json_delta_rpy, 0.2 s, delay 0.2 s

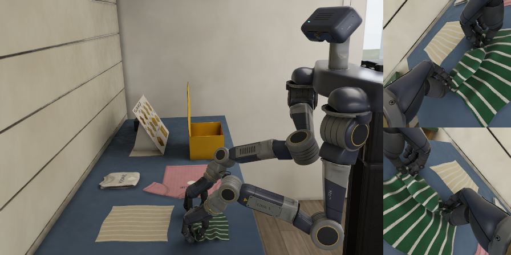R 512 -39 19, 5 1 -100, 96 27 5, 0, tips 15 42 123, 21 57 125, 4 58 124, -12 55 122, -28 57 110. L 512 119 18, 4 -2 -100, -94 35 -5, 0, tips 15 -43 123, 21 -57 125, 4 -57 125, -13 -55 121, -27 -57 109. Base. Camera 487 1208 728, 2 -96 -29, -100 -1 -4

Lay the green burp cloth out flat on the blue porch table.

{"right": {"position": {"x": -0.1, "y": -1.0, "z": -0.5}, "grip": 0.21, "thumb": {"thumb_x": 0.0, "thumb_y": -2.0, "thumb_z": -0.4}, "index": {"index_x": -0.1, "index_y": 1.7, "index_z": -0.3}, "middle": {"middle_x": 0.0, "middle_y": 3.2, "middle_z": 0.6}, "ring": {"ring_x": 0.0, "ring_y": 2.7, "ring_z": -0.1}, "little": {"little_x": 0.0, "little_y": 2.3, "little_z": 0.0}}, "left": {"grip": 0.20, "thumb": {"thumb_x": 0.1, "thumb_y": 2.5, "thumb_z": -0.2}, "index": {"index_x": 0.0, "index_y": -3.1, "index_z": 0.3}, "middle": {"middle_x": 0.0, "middle_y": -2.6, "middle_z": 0.5}, "ring": {"ring_x": 0.0, "ring_y": -2.2, "ring_z": -0.1}, "little": {"little_x": -0.3, "little_y": -1.8, "little_z": 0.0}}}
